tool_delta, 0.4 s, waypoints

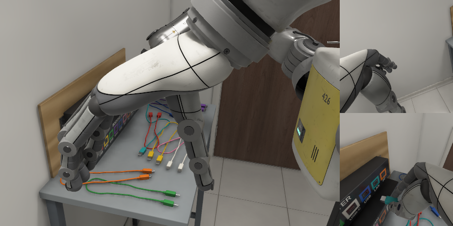R -100 440 1045, -57 82 6, 9 -1 100, 3, tips 16 36 134, 18 62 135, 7 48 68, -11 47 60. L -19 189 242, 0 100 0, 100 0 -9, 104, tips 9 10 133, 25 -112 135, 6 -113 135, -11 -113 131. Base. Camera 585, 2 46 89, 100 -4 0

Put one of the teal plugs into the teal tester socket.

R512533507487499517497t502510497i502488496m500501499r500499500 L500500500500500500500 B500500500
